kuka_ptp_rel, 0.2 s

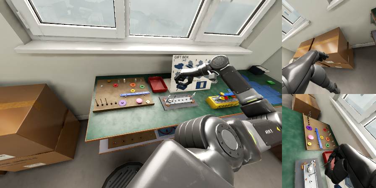R joints 117 128 -92 103 111 -74 -45, 236 -590 181, 9 3 -100, 95 31 10, 0, tips 17 38 106, 19 51 108, 7 45 63, -10 42 56, -22 42 51. L joints 110 66 -84 128 72 -83 63, 450 241 248, 0 0 -100, -100 0 0, 96, tips 15 12 123, 21 -106 124, 4 -106 125, -13 -107 122, -28 -104 102. Torso joints 197. Base. Head -46 41. Camera 119 -61 561, 43 -54 -73, -71 -70 10

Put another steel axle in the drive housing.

R: PTP_REL {A1 1.11, A2 1.57, A3 -4.67, A4 -4.54, A5 0.56, A6 1.18, A7 -7.24}
